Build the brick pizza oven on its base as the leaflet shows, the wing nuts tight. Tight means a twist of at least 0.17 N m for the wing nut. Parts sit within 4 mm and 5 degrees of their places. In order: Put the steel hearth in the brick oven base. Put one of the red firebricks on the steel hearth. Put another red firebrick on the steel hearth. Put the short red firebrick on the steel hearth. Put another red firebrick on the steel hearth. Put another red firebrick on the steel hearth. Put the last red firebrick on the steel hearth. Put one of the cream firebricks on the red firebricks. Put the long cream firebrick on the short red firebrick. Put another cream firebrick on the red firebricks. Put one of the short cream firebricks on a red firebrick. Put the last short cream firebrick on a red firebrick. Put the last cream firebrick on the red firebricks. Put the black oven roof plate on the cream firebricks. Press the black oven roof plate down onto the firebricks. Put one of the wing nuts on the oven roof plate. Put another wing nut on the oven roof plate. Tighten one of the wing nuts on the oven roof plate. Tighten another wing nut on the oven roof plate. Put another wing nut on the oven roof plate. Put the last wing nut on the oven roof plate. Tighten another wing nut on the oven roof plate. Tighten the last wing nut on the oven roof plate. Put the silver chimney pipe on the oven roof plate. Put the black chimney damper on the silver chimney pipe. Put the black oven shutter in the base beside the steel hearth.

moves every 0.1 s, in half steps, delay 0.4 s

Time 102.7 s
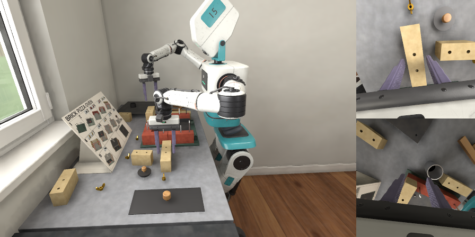C522 R451591562500600500594500535059e500510618 L482620441500600500400500498059e540547393

L500500500500500500490
L500500500500500500490
L500500500500500500490
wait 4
L500488500
L500472500
L499442502e500480503
L498416503
L494394508
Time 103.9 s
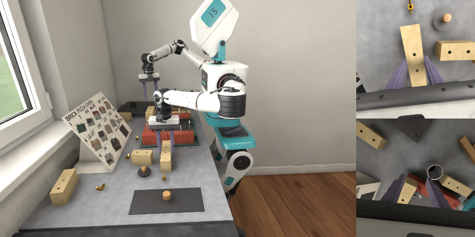C522 R451591562500600500594500535059e500510618 L482620441500600500400500498044e540547393

L491386516
L484392533
L474404550
L464414568e437438544
L459422579
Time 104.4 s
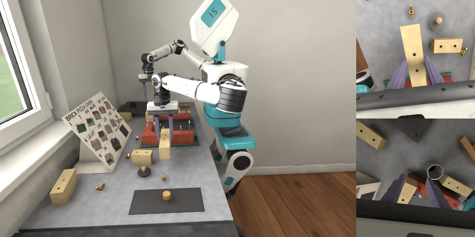C522 R451591562500600500594500535059e500510618 L481600442500600500400500498044e539543394

L457434585
L455448588
L454472590e435464572
L453496591e440474571
L454522593e442488572
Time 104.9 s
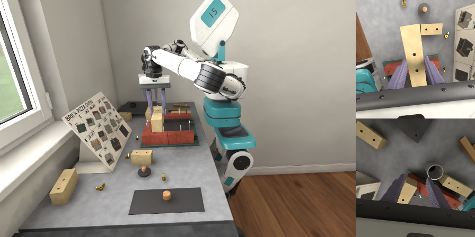C522 R451591562500600500594500535059e500510618 L473577459500600500400500498044e524529404

L453536591e444500573
L460540577e451510563
L467536560e463512549
L481528538e478506531
L489518519e488506516
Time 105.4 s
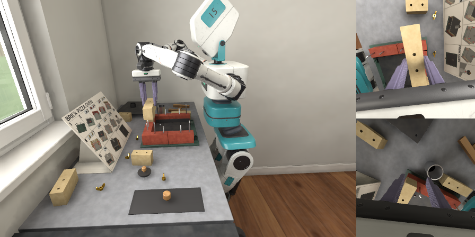C522 R451591562500600500594500535059e500510618 L460576484500600500400500498044e506520424

L495506507e495502507
Le500498503
hold
hold
hold
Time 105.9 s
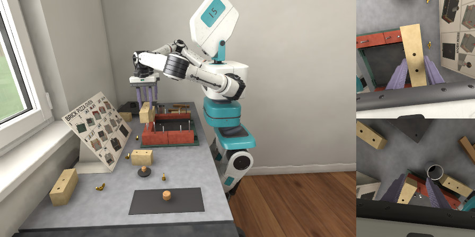C522 R451591562500600500594500535059e500510618 L453585497500600500400500498044e497523436

hold
L501496498
L500500500
L500502500
L500504500498500499500
L500504500
L502504501
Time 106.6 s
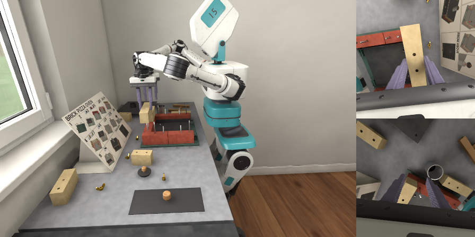C522 R451591562500600500594500535059e500510618 L453585496500600500400500498044e497523436

L503502500
L501502498
L500504500
L502504501
L502504501
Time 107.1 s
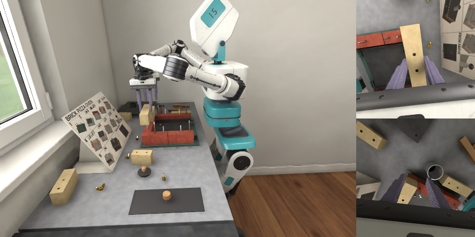C522 R451591562500600500594500535059e500510618 L453588496500600500400500498044e497524436

L500504500
L500504500
L502504501
L503504500
L501504498
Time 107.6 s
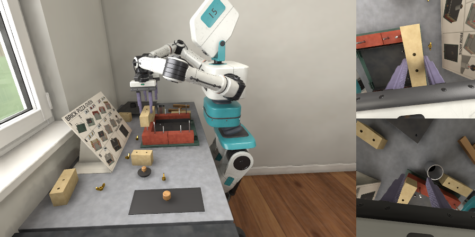C522 R451591562500600500594500535059e500510618 L453590496500600500400500498044e496525435

L500502500
hold
hold
hold
hold
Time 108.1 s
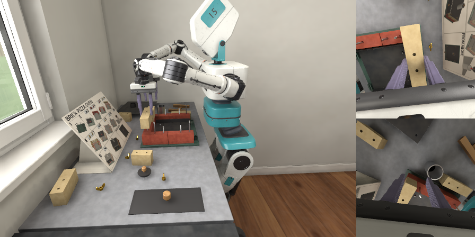C522 R451591562500600500594500535059e500510618 L453593496500600500400500498044e496527435

hold
L502492501
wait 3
L502508501
L502522501
L501532498e498510496
L501534498e498510496
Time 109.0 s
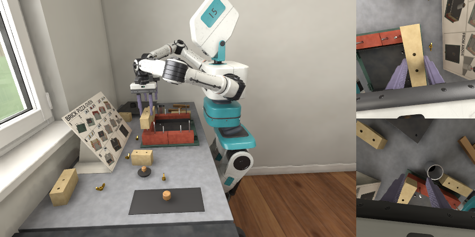C522 R451591562500600500594500535059e500510618 L453593496500600500400500498044e496527435

L502522501e498506499
L502514501500500500515
hold
hold
hold
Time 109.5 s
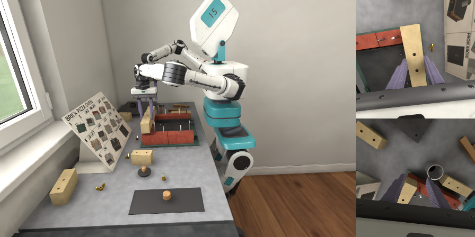C522 R451591562500600500594500535059e500510618 L453601496500600500400500498044e495529434

hold
hold
hold
hold
hold
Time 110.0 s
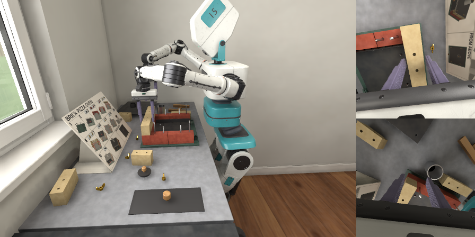C522 R451591562500600500594500535059e500510618 L453602497500600500400500498059e495530434

hold
L498502499
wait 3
R510502502500494500500 L500488500
R523506502500484500500 L500474500
R544510504500470500500 L502460501
R561514507500456500500 L502456501
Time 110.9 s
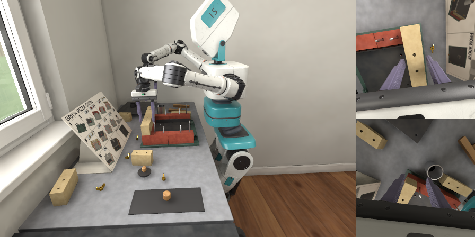C522 R451591562500600500594500535059e500510618 L453603496500600500400500498059e495530434

R577518508500444500500 L500460500
R591520510500434500500 L500470500
R598522510501430498500 L500484500
R598524510501430498500 L500494500
R596526509501432498500e522510535
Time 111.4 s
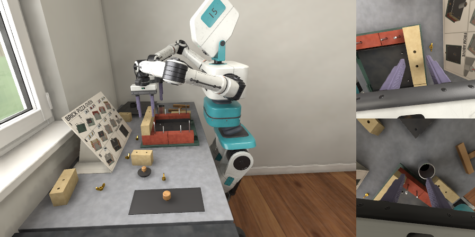C522 R462594564499600500581501559059e503510623 L453594496500600500400500498059e496527435

R592526509500436497500e519508528
R577524508500446497500
R561524507500458497500
R539522503501472498500
R520516502501486498500
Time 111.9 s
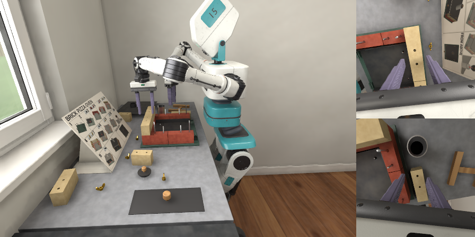C522 R489600567499600500527500596059e510513635 L453591496500600500400500498059e496526435

R509508501500494500500
hold
hold
hold
hold
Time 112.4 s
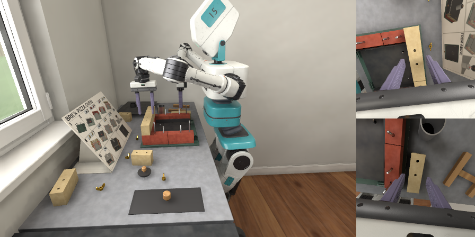C522 R501606568500600500498500600059e511516638 L453591496500600500400500498059e496526435

R498510499
R498522499
R500538500
R500546500
R500546500498502499500
R500538500
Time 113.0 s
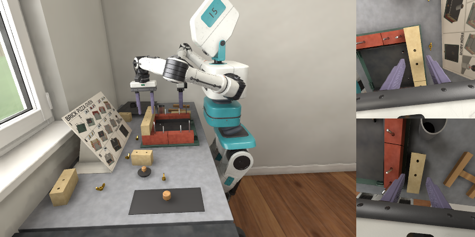C522 R501607568499600500498500600059e511516639 L453591496500600500400500498059e496526435

R500526500500500500500e490504490
R500514500
hold
hold
R500500500500500500460
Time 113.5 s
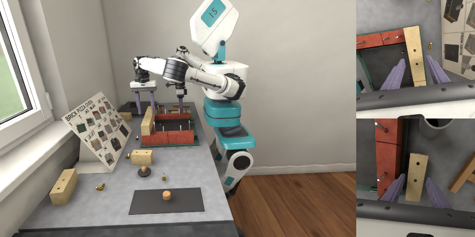C522 R501619568500600500498500600059e506521637 L453591496500600500400500498059e496526435

R500500500500500500460
R500500500500500500460
hold
R500500500500500500460
R500500500500500500490
R500500500500500500490
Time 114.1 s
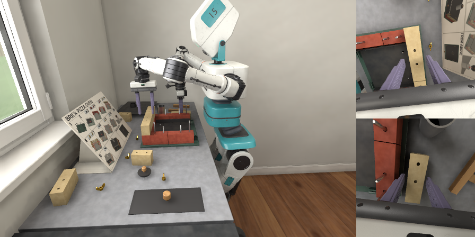C522 R501620568500600500498500600048e505521636 L453591496500600500400500498059e496526435

R500500500500500500490
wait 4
R500488500
R500470500
R498444499
R495420497
R485406487
R472402478e516462487
R454412465e500462468
